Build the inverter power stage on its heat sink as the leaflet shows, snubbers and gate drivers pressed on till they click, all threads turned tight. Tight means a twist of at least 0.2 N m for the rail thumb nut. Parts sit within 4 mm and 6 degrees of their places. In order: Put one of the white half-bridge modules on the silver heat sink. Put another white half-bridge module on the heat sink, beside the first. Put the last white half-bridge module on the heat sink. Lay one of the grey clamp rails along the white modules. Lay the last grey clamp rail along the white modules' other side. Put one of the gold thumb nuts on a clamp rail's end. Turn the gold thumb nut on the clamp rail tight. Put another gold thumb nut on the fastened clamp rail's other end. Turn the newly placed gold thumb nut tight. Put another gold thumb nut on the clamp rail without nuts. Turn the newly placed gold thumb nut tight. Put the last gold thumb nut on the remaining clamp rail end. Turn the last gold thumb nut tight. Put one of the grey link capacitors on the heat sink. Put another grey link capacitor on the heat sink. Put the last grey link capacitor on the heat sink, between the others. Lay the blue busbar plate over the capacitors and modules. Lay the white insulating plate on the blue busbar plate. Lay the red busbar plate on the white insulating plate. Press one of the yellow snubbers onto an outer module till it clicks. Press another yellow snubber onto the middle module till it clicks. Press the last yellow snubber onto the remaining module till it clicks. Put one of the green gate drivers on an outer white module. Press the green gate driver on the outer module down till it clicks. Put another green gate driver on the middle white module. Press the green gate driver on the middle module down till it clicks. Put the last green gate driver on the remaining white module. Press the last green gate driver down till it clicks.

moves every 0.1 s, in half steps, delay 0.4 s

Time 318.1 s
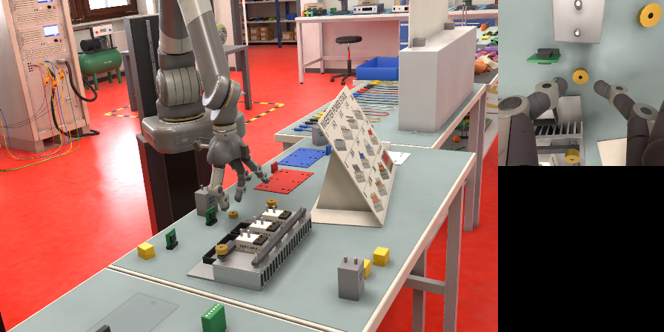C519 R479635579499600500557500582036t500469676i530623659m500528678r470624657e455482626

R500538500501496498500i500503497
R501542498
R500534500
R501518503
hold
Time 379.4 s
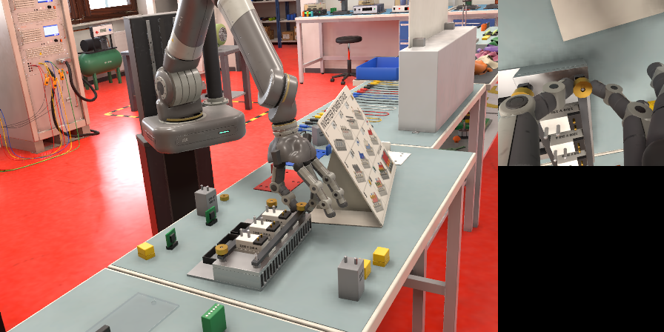C519 R522630550512599489573484434018t500480675i530595676m500521678r470595676e477492617

hold
R500498500500500500500
hold
Rt500523490i500499500m500463482r500499500
R500498500500498500500t500508497i500499500m500486495r500499500
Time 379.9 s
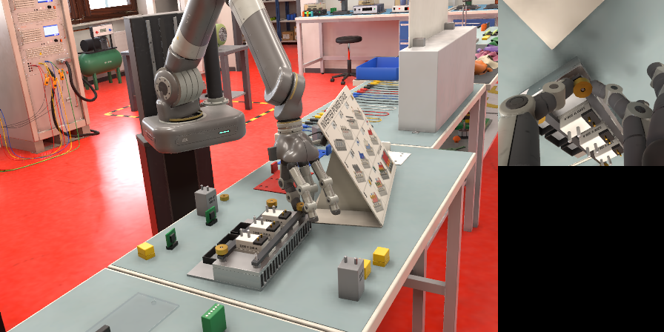C519 R522630550507599485546484413018t500480675i530595676m500521678r470595676e483492622

R500500500500490500500t500499500i500501500m500501500r500501500
R498500499500458500500t500498500i500501500m500502500r500501500
R498500499501426498500t500501500m500499500
R497500498501414498500t500499500m500499500
R498500496500412500500t500498500m500500499
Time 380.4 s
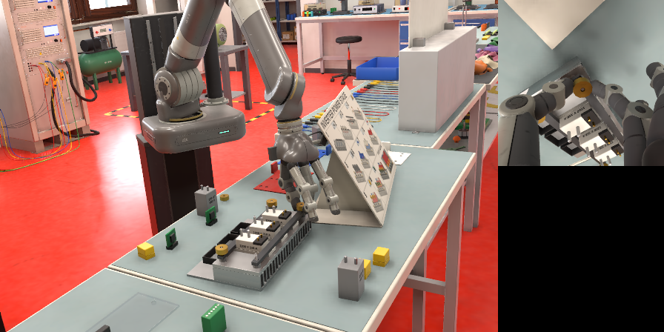C519 R522630550508599486549484415021t500478675i530595676m500522678r470595676e482492622

R499500497500428500500t500508497i500526483m500483494r500527483
R499500497501464498500t500521492i500521488m500466485r500521488
R500500500t500532485i500508496m500453474r500507496
Ri500492505m500455474r500493505
Ri500492505r500492505
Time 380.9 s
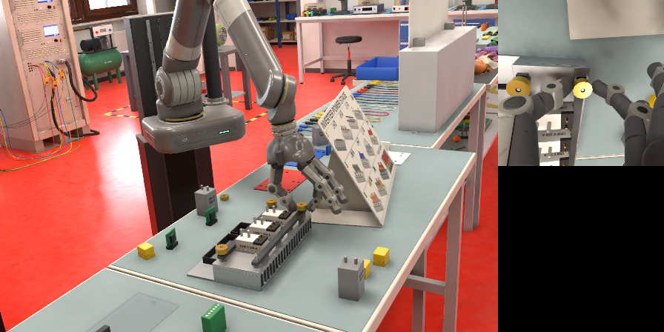C519 R522630550515599495594484471023t500476675i530602673m500523678r470602673e471493612

Ri500493504r500492505
Ri500492504r500493504
Ri500492504r500493504
Ri500493504r500494503
R499498502500510500500i500494503
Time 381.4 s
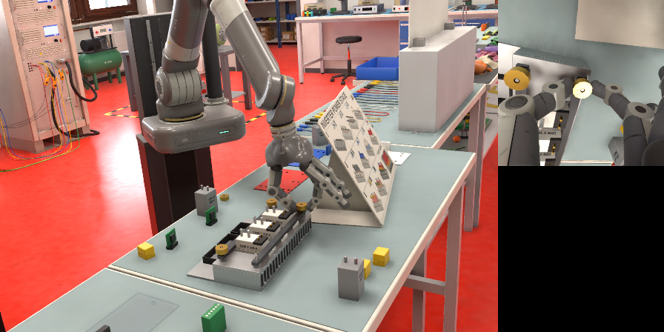C519 R522630550516599496595484474018t500479674i530607670m500521677r470606671e470493611

R499498502500532500500r500496501
R501498503500548500500
R501498503500552500500r500497501
R501498503498552499500e530496530
R501498503498552499500
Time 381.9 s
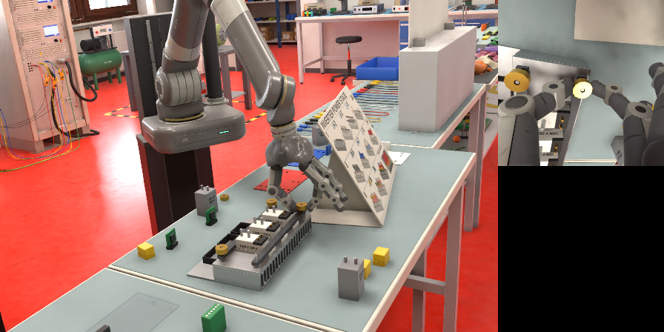C519 R522630550515599494592484463018t500479674i530596676m500521677r470598675e472493612

R502498501499552502500
R500498500499552502500
R500498500498542499500
R500498500498520499500
hold
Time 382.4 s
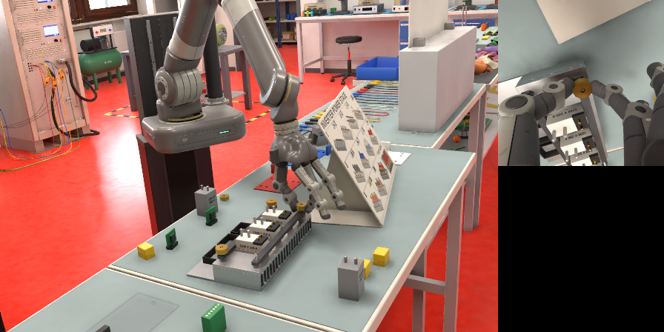C519 R522630550510599488562484423018t500479674i530595676m500521677r470595676e480492620

hold
R498498499500496500500t500524489m500463481
R498498499500490500500t500509497m500485495
R497498501500460500500t500499500m500501500
R498498499500426500500m500499500
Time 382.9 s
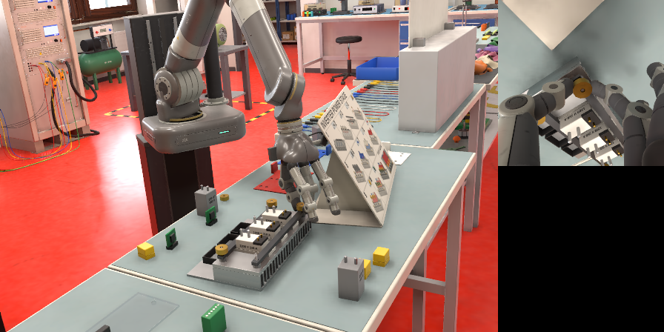C519 R522630550507599485546483413018t500479674i530595676m500521677r470595676e483493622

R497500498500412500500t500499500m500500499
R498500499501412498500t500499500m500500499
R500500500501430498500t500508498i500527483m500484495r500527483
R499500497501464498500t500520492i500521488m500466485r500522488
Rt500530485i500508496m500453473r500508496
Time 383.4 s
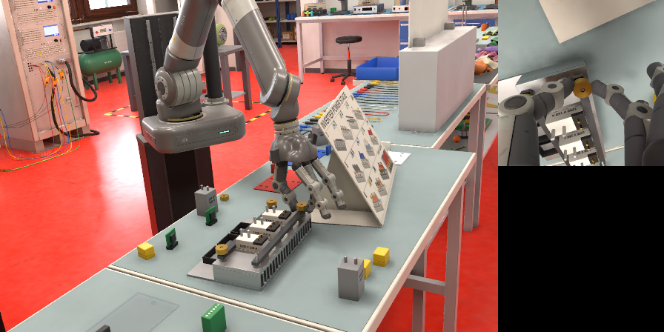C519 R522630550513599490582484445023t500477675i530595676m500523678r470595676e475492616

Ri500493505m500455474r500492505
Rt500529486m500455474r500492505
Ri500494504r500492505
Ri500495503r500492505
Rr500492504
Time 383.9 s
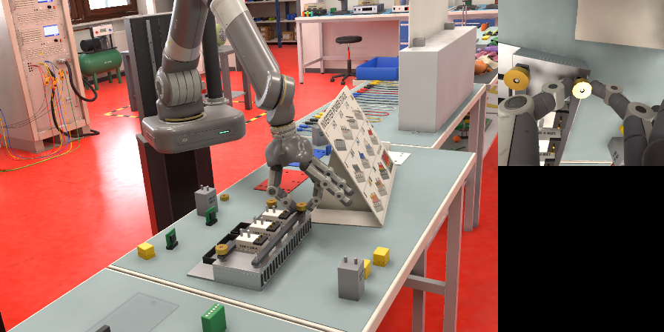C519 R522630550516599496595484474019t500479674i530611668m500521677r470611668e471493611

hold
R500498500500510500500i500497501r500496502
R499498502500532500500i500497502r500496502
R499498502500548500500i500496502
R499498502499552502500
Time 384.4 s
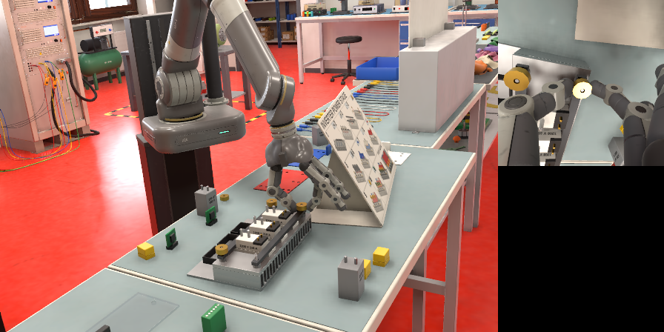C519 R522630550516599496595484474018t500479674i530604672m500521677r470599674e471493611

R499498502499552502500
R499498502498552499500
R499498502498552499500i500498501
R500498500499550502500
R500498500499540502500
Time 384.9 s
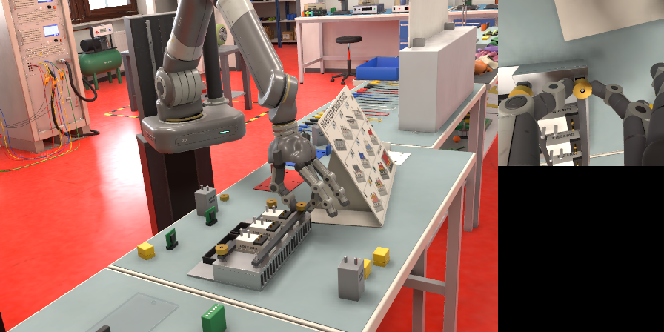C519 R522630550512599490576484437018t500479674i530599675m500521677r470595676e476492617

R500498500500520500500
R497498501
hold
hold
R500500500500500500500
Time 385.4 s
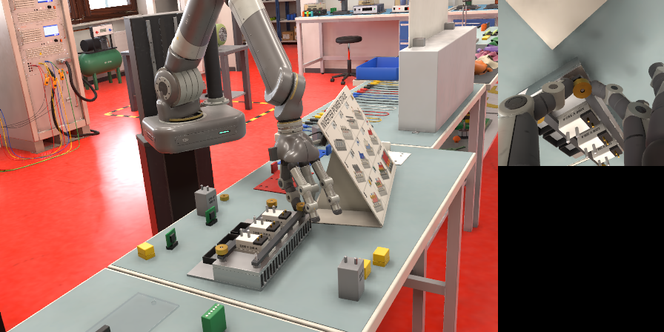C519 R522630550507599486547484413018t500479674i530597676m500521677r470595676e483493622

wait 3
R497498501500498500500t500519492m500469486
R497498501500490500500t500505499m500492498
R497498501500458500500t500499500m500501500
R497500498500426500500t500501500m500499500
R497500498501414498500t500499499m500499499
R498500496501412498500m500499499
